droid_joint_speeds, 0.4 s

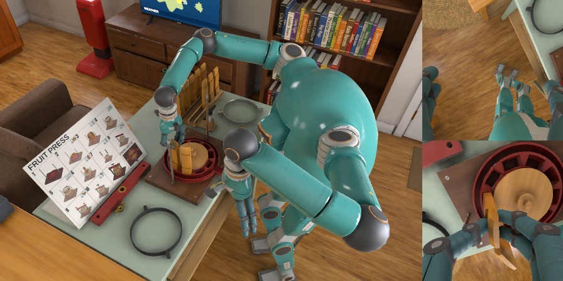R joints 107 43 -89 85 -75 82 25, 497 -78 175, -5 -3 -100, -80 -60 6, 6, tips 0 -11 145, 12 11 146, -12 11 146. L joints 99 98 -59 111 -64 107 -28, 359 358 367, 1 -1 -100, 34 -94 1, 126, tips 0 75 145, 12 -74 147, -12 -74 147. Torso joints 473. Base. Camera 490 851 1129, -10 -69 -71, -99 14 0

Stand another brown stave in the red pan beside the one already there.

[-0.02, -0.01, -0.01, 0.00, -0.01, -0.02, 0.00, 1.00, 0.000, -0.032, 0.022, 0.000, 0.025, 0.013, 0.000, 0.024, 0.014, 0.00, 0.00, 0.00, 0.00, 0.00, 0.00, 0.00, 0.00, 0.000, 0.000, 0.000, 0.000, 0.000, 0.000, 0.000, 0.000, 0.000, 0.000, 0.000, 0.000, 0.000]
